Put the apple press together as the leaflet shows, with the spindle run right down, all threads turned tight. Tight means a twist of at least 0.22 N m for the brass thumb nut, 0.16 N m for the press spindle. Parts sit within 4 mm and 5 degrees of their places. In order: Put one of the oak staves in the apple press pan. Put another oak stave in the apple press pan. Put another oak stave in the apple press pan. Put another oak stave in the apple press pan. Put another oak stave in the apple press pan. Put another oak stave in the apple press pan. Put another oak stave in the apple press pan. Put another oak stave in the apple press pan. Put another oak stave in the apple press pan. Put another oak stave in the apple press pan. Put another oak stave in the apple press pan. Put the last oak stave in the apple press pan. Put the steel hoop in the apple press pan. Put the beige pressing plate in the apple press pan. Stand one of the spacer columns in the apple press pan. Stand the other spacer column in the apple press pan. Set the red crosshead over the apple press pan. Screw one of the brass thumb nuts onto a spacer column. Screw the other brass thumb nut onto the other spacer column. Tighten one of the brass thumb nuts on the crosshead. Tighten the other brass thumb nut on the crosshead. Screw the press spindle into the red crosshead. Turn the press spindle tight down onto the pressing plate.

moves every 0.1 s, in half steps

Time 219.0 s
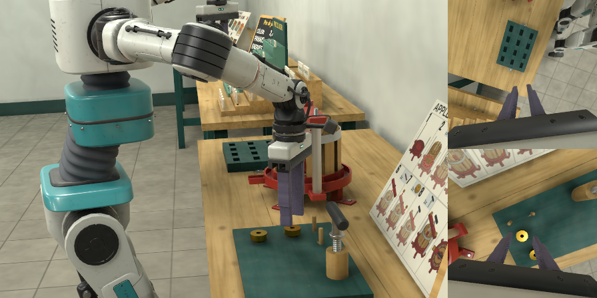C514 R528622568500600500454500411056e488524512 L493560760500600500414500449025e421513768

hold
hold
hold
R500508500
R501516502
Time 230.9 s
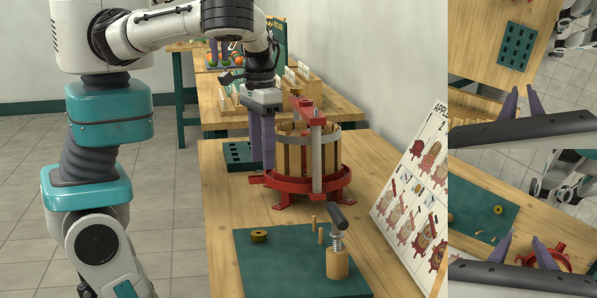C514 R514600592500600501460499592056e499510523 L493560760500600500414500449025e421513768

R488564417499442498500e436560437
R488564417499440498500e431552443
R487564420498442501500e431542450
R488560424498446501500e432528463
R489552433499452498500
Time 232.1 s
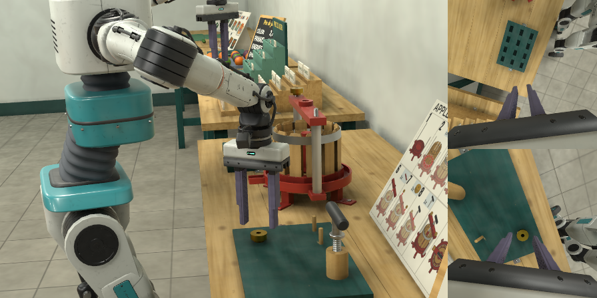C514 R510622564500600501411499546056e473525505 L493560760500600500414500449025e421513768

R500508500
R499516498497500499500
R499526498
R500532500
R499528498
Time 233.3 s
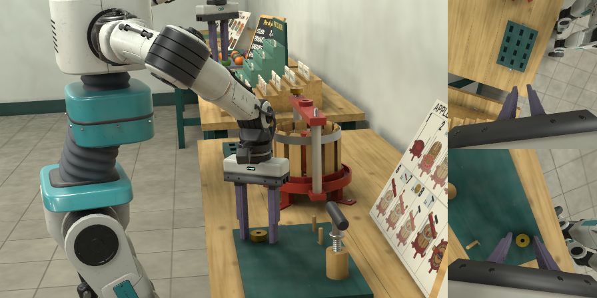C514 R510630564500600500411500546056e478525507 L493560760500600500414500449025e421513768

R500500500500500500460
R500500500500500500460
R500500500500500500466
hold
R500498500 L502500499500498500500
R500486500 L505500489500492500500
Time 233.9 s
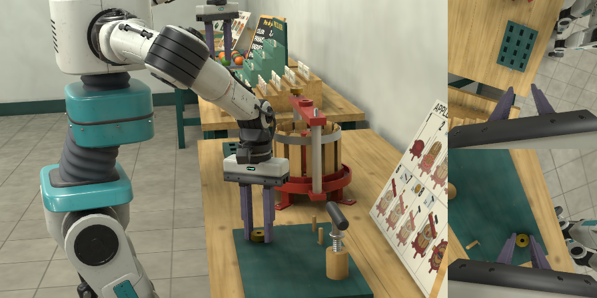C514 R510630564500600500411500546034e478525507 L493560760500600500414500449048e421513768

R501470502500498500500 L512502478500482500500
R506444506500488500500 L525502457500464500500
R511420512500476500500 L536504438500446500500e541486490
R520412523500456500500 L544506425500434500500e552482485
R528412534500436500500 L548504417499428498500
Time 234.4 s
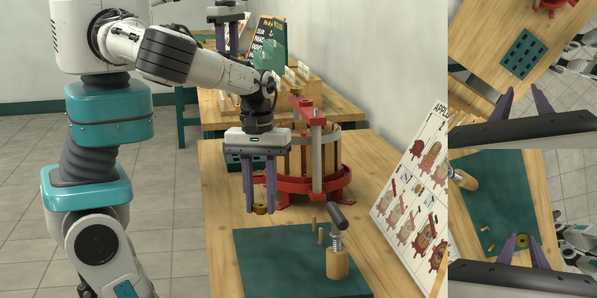C514 R512613566501600500404501528034e474524505 L501561746500600501441500419048e430510766

R534422540498424501500 L551504414499426498500
R535432542498420501500 L551506414500424500500
R535438542501420502500 L550506416500424500500
R535438542503420501500 L549506415499424498500
R536438543502420499500 L549504415499424498500
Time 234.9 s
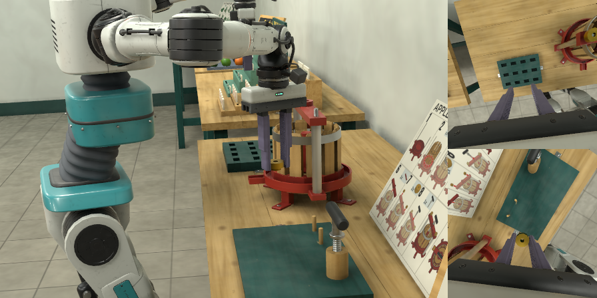C514 R521595577499600500408499461034e487518512 L513562725499600501502501400048e449507757

R536438543500420500500 L549504415499426498500e563482451
R535440542500418500500 L551506414499426498500
R538442542502418499500 L551506414499424498500
R538444542502420499500 L549504415499424498500
R537444545500420500500 L549504415499424498500
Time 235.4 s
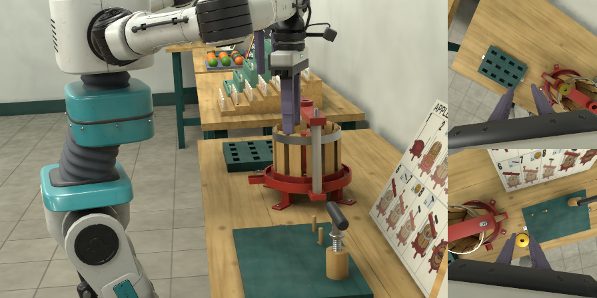C514 R532576590499600500470500405034e499511522 L528564698500600500573500432048e467504740

R538448547499420498500 L549506415500424500500
R539452548501420497500 L550506416500426500500
R541462547502426499500 L546504421501432497500
R537474545500434500500e529486548 L538504431501442497500
R536488543500440500500e525488546 L528504452499458498500
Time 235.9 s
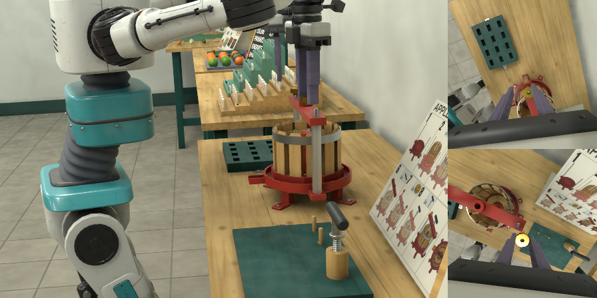C514 R543565603499600500540500409034e509506537 L541565676499600500600501492048e480503718

R533500538502448499500e522496541 L517502472499474498500
R519514526502468499500 L507500488499488498500
R508522509501488497500
R501516502 L500498500
hold
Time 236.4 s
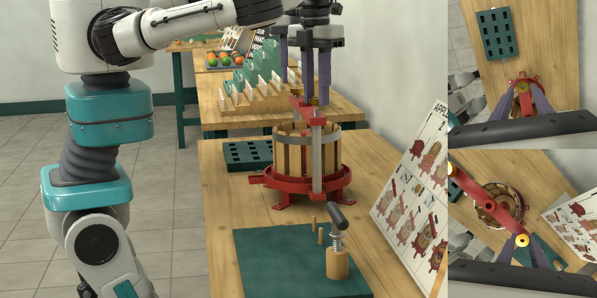C514 R547568608500600500563500422034e512507542 L543565672500600500600500504048e481503714

hold
hold
R499504498 L500508500
R499510498501498502500 L500514500
R499514498 L501518502
R499514498 L501518502
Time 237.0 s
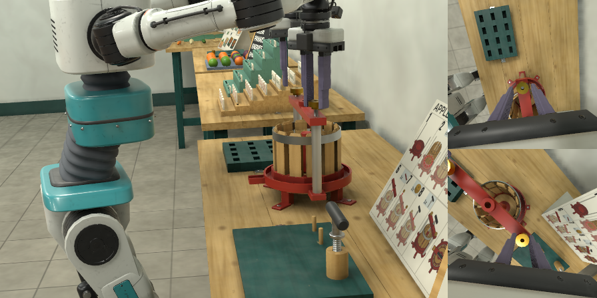C514 R547570608500600500563501423034e512508542 L543568672500600500600500504048e481504714

R500514500 L500518500
R500514500500508500500 L499518498
R500510500500544500500 L500518500
R500504500500582500500e499490503 L500514500
R501504502500598500500 L500508500
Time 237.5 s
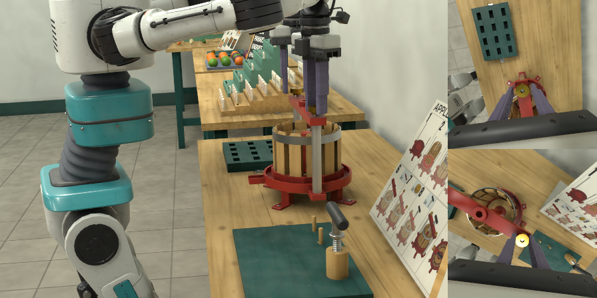C514 R547572608500600500535500406033e512508541 L543572672500600500600500504048e482507715

R501504502500602500500
R501504502500602500500
R501504504500602500500e499492503
R502504503500604500500
R502504503500602500500
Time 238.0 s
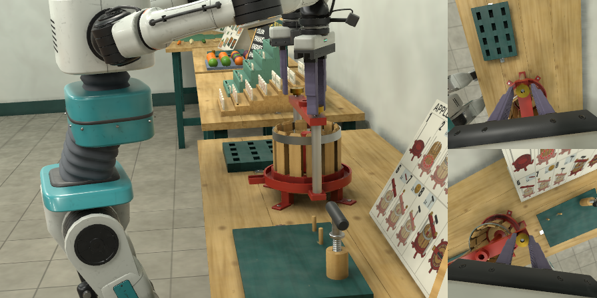C514 R547573608500600500441500419033e512507541 L543573672500600500600500504048e482507715

R503504505500602500500e499492503
R503504505500602500500
R503504505500602500500
R505504504500602500500e499490503
R505504504500602500500
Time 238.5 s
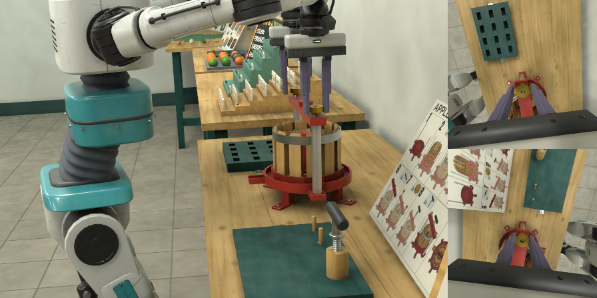C514 R547573608500600500400500504033e512505542 L543573672500600500600500504048e482507715

R507504503500602500500
R508504504502602499500e499488506
R507504503502602499500
R508504502500602500500
R508504502500604500500
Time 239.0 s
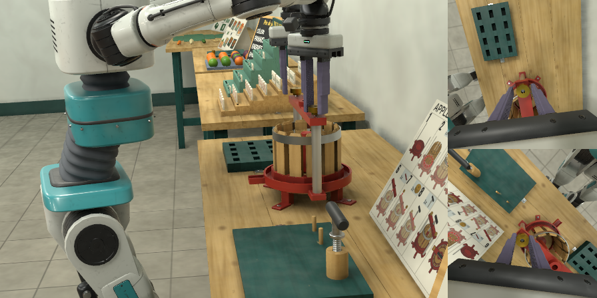C514 R547573608500600500439500579033e511502542 L543573672500600500600500504048e482507715

R508504502501604497500e498492501
R507504500501602497500
R507504500501602497500e497488502
R507504500499602498500
R506504498499604498500
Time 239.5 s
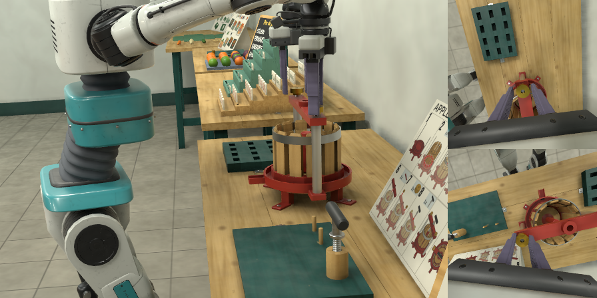C514 R547573608499600500532500595033e511500543 L543573672500600500600500504048e482507715

R506504498499604498500e497486502
R505504497499602498500
R505504497499602498500
R503504498499602498500e498488504
R503504498499596498500
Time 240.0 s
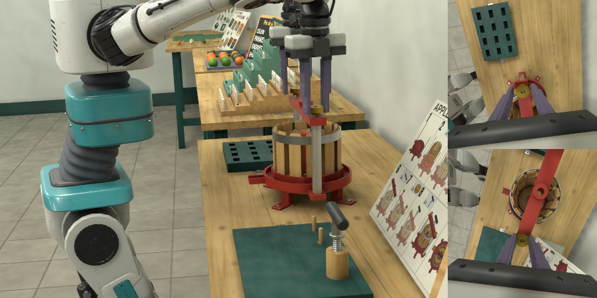C514 R547573608500600500599500516033e510497543 L543573672500600500600500504048e482507715

R503504498498560501500
hold
hold
hold
R502504496499500498511
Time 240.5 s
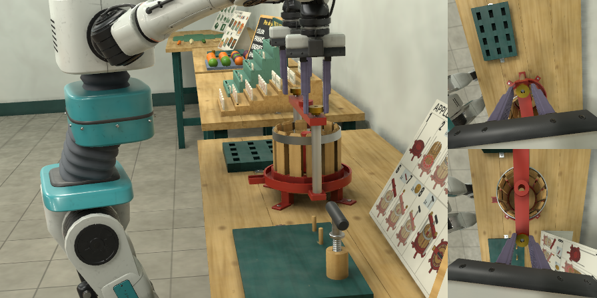C514 R547573608500600500599500490033e510496543 L543573672500600500600500504048e482507715

hold
R502504496498500501500
hold
hold
hold
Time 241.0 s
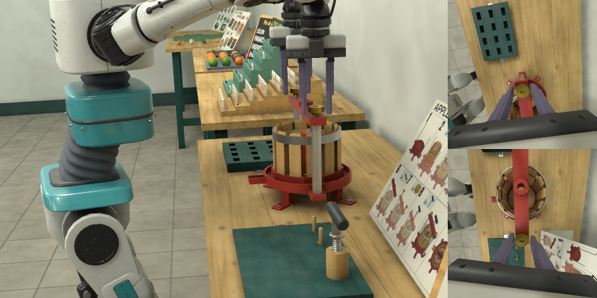C514 R547573608500600500599500489044e510496543 L543573672500600500600500504048e482507715

R500500500500476500500
R500498500500434500500e502502503
R502500499500406500500
R503500501500398500500
R501500502500398500500
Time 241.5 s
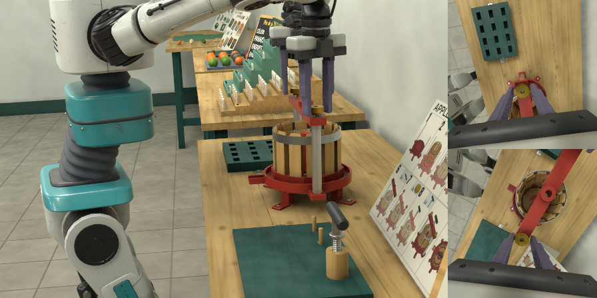C514 R548573608500600500587500550044e510498543 L543573672500600500600500504048e482507715

R501500502500398500500e502506499
R500500500500398500500
R500498500500400500500
R500500500500400500500e502508499
R501500502500398500500
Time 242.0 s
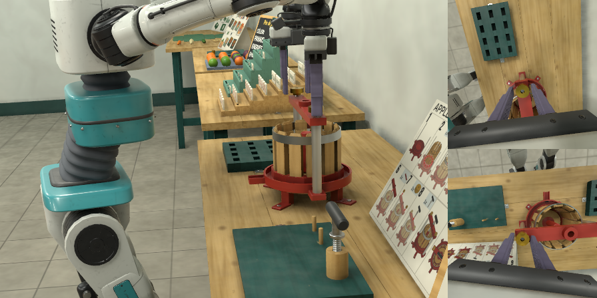C514 R548573608500600500507500600044e511501542 L543573672500600500600500504048e482507715

R501500502500398500500
R500500500500398500500e502506499
R500500500500398500500
R499500503500398500500
R501500502500398500500e502508499
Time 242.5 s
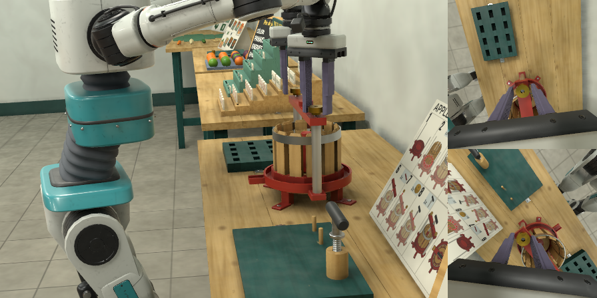C514 R548573608500600500421500561044e512504542 L543573672500600500600500504048e482507715

R500500500499398498500
R498500501499398498500
R498500501500398500500e500502500
R498500501500398500500
R498500501500398500500
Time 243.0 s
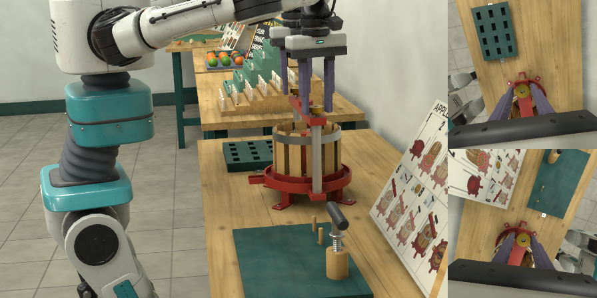C514 R548573608500600500403500478044e512505542 L543573672500600500600500504048e482507715

R500500500500400500500
R499500498500400500500e499506496
R499500498500398500500
R500500500500398500500e500500500
R500500500500398500500
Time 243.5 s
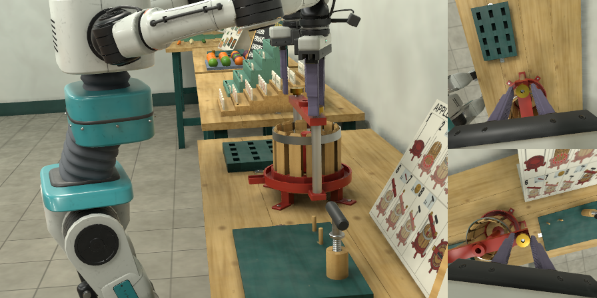C514 R547573608500600500474500404044e512507542 L543573672500600500600500504048e482507715

R500500500500398500500
R499500498500398500500
R499500498500398500500e500502500
R499500498500422500500
R500500500500464500500
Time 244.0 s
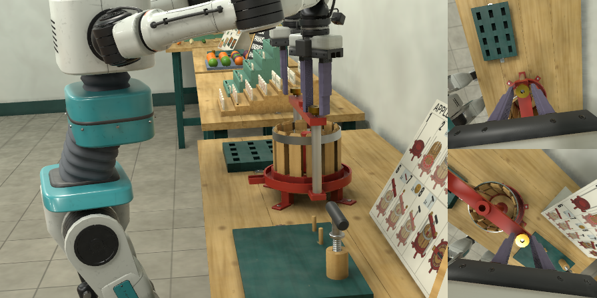C514 R547573608500600500560500420044e512509542 L543573672500600500600500504048e482507715

hold
hold
R500500500500500500460 L500500500502500499460
R500500500500500500460 L500500500502500499460
R500500500500500500460 L500500500500500500460
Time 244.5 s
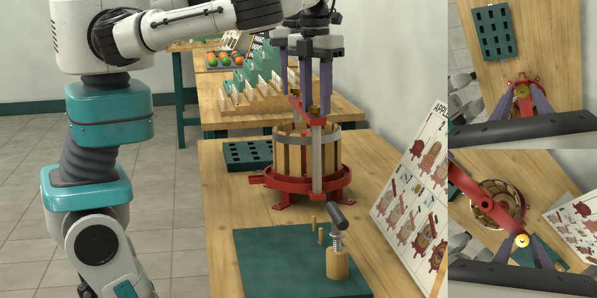C514 R547573608500600500563500422040e512509542 L543573672501600500600499504048e482507715

R500500500500500500460
hold
L500500500501500502467
R500500500500508500500 L500500500500506500500
R500500500500544500500 L500500500500542500500
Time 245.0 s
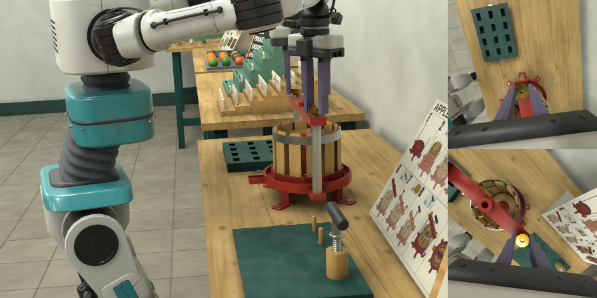C514 R547573608500600500561500421033e512509542 L543573672500600500600500502033e482507715

R500500500500582500500 L500500500500582500500
R501500502500598500500e499494498 L500500500500598500500
R501500502500602500500 L500500500500600500500
R501500502500602500500e498490501 L500500500500600500500
R502500503500602500500 L500500500501600502500
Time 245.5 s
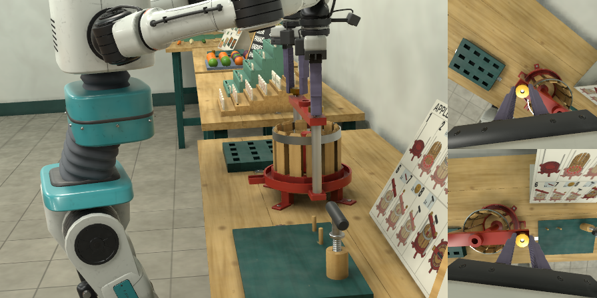C514 R547573608500600500477500403033e512507541 L543573672500600500565500424033e482508715

R502500503500602500500 L498500501500600500500
R502500503500602500500e498490501 L498500501500600500500
R503500505500602500500 L498500501501600502500
R503500505500602500500 L498500501500600500500
R505500504500602500500e499492503 L498500501500600500500
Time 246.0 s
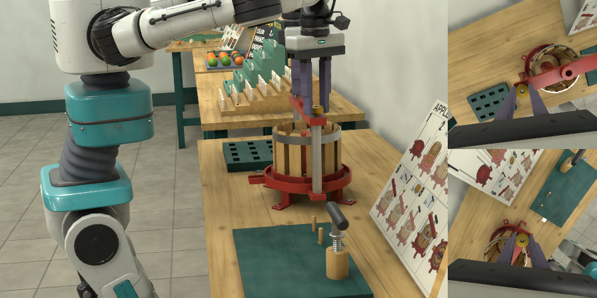C514 R547573608500600500406500465033e512506542 L543573672500600499475500403033e482510716

R505500504500602500500 L498500501500600500500
R505500504499602498500 L498500501500600500500
R507500503499602498500e499486506 L498500501502600499500
R507500503500602500500 L498500501502600499500
R507500503500602500500 L499500503500600500500
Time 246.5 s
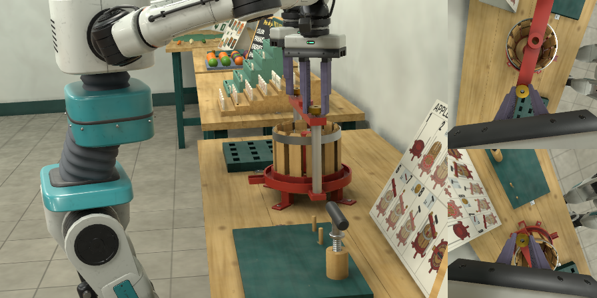C514 R547573608500600500419500559033e511503542 L543573672500600499406500465033e482512715

R508500502499602498500 L499500503502600499500
R508500502499602498500e498486504 L499500503502600499500
R507500500499602498500 L499500503502600499500
R507500500499602498500 L499500503502600499500
R507500500499604498500e497486502 L499500503502600499500
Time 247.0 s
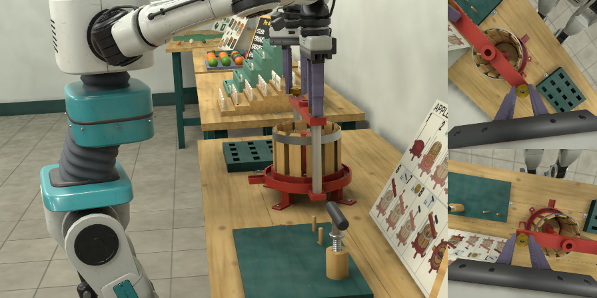C514 R547573608499600500503500600033e511501542 L543573672500600499418500557033e482513715

R506500498499604498500 L499500503502600499500
R506500498499602498500 L501500502500600500500
R506500498499602498500 L501500502500600500500
R505500497499602498500e498486504 L501500502502600499500
R505500497497602499500 L501500502500592500500
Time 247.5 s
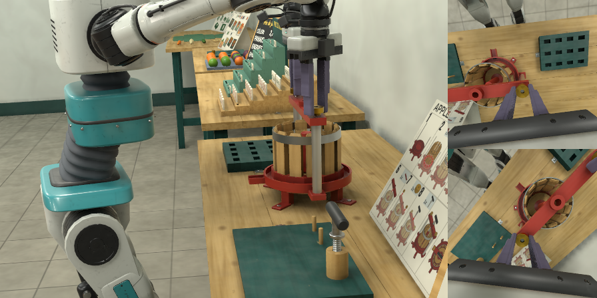C514 R547573608500600500585500552033e510498543 L543573672500600500500500600033e483513715

R503500498497602499500 L501500502500558500500
R503500498498596501500e497486507
R503500498498560501500
hold
hold
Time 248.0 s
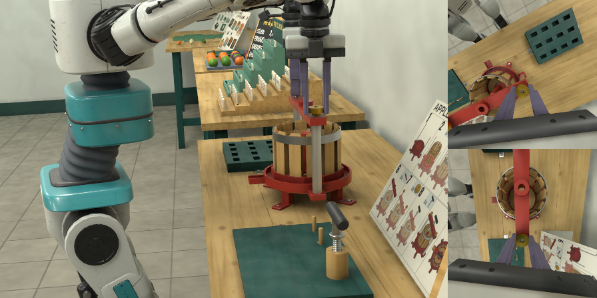C514 R547573608500600500599500489033e510496543 L543573672500600500526500597033e483513715

hold
R503500498498500501511 L501500502500500500511
hold
hold
hold
hold
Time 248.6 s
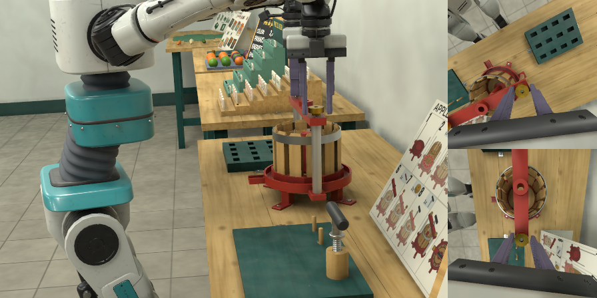C514 R547573608500600500599500489044e510496544 L543573672500600500526500597044e483513715

hold
R499500498500476500500 L499500498500476500500
R499500498500434500500 L499500498500434500500
R500500500500406500500 L499500498500408500500
R503500501500400500500e502508499 L500500500500400500500
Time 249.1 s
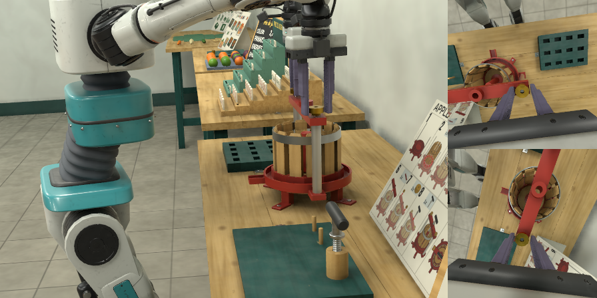C514 R547573608500600500597501522044e510498543 L543573672500600500493500600044e483513715

R502500499500400500500 L500500500500398500500
R501498502500398500500 L500500500500398500500
R500500500500398500500e502510496 L500500500500398500500
R502502499500398500500 L500500500500398500500
R501500502500398500500e502506499 L500500500500398500500
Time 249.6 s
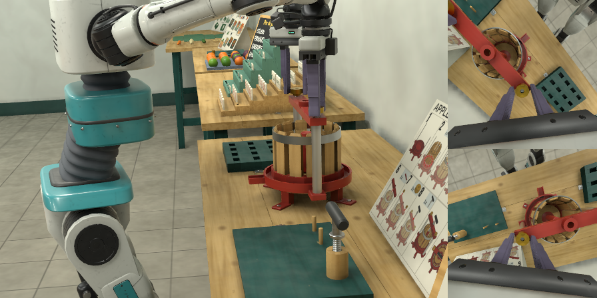C514 R548573608500600500526500596044e511501542 L543573672500600500409500541044e482512715

R501500502500398500500 L500500500500398500500
R501500502500398500500 L500500500500398500500
R500500500500398500500e502506499 L500500500500398500500e499490498
R500500500500398500500 L500500500499398498500
R499500503500398500500 L500500500499400498500
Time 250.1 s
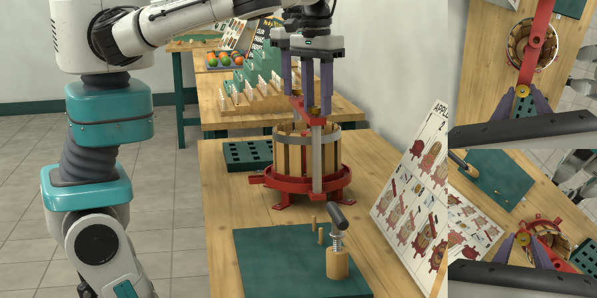C514 R548573608500600500434500575044e511503542 L543573672500600500416500446044e482511716

R499500503500398500500e502508499 L500500500500400500500
R500500500500398500500 L502500499500398500500
R500500500500398500500e501502502 L500500500500398500500
R498502501499400498500 L500500500500398500500
R498500501501400497500 L500500500500398500500
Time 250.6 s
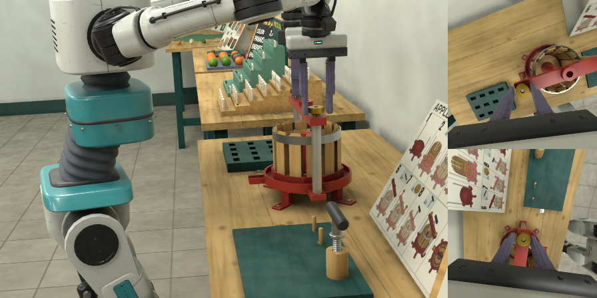C514 R548573608500600500401500488044e512505542 L543573672500600500497500400044e482510715

R499500498500398500500 L500500500500398500500
R500500500500398500500e502502503 L500500500500398500500
R498500501500398500500 L500500500500398500500
R497498499500398500500 L500500500500398500500
R499500498500398500500 L500500500500398500500
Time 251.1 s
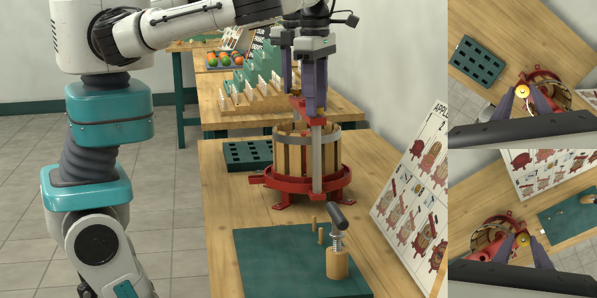C514 R547573608500600500447500415044e512507542 L543573672500600500576500435044e482508715

R502502499500398500500e501502502 L500500500500398500500
R499500498500398500500 L500500500500398500500
R499498498500398500500 L500500500500400500500
R499500498500398500500 L500500500500400500500
R500500500500422500500e500498500 L500500500500422500500
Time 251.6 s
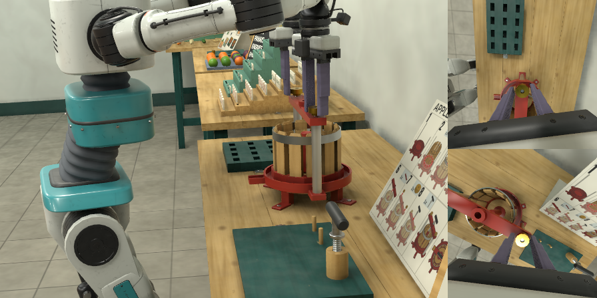C514 R547573608500600500550500413044e513510541 L543573672500600500594500535044e482507715

R500502500500464500500 L500500500500462500500
hold
hold
hold
R500500500500500500460 L500500500500500500460
